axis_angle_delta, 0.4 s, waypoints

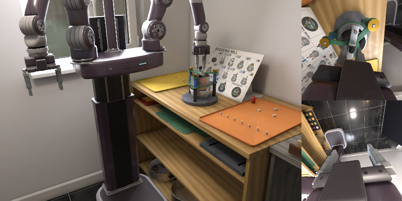R 273 -390 300, 0 0 -100, 0 -100 0, 94. L 84 480 214, 0 0 -100, -45 -89 0, 29. Base. Camera 1229 -448 572, -83 42 -36, 47 88 -5

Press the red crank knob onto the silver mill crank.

right position: 0.0 0.0 0.0
left position: 0.1 0.1 1.6; rotation: -0.26 -0.41 -0.88 0.7
base: -0.1 0.0 0.0
